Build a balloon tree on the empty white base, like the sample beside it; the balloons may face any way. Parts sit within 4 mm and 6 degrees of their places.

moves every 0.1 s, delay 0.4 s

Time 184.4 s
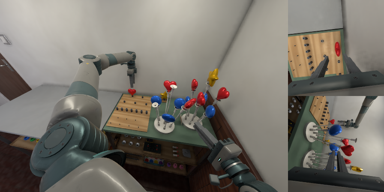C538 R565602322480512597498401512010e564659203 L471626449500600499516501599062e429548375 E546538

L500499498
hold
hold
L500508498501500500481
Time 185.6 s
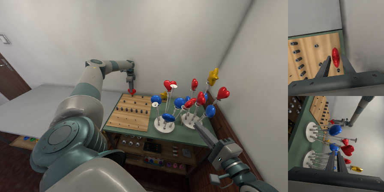C538 R565602322480512597498401512010e564659204 L469644451500600500517500599043e433555376 E546538

hold
hold
hold
hold
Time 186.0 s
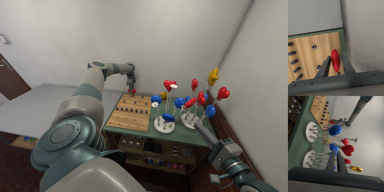C538 R565602322480512597498401512010e564659204 L469648451500600500517500599043e433556376 E546538

hold
hold
L500498498500500500492
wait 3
L500492498
L500481498
L502469494e494485497
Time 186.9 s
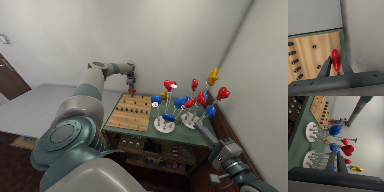C538 R565602322480512597498401512010e564659204 L469647451500600500517500599036e433556376 E546538

L506462485501500499500
L512459472501499498500
L518460459501499497500
L521461451500498497500
L523463446500498496500
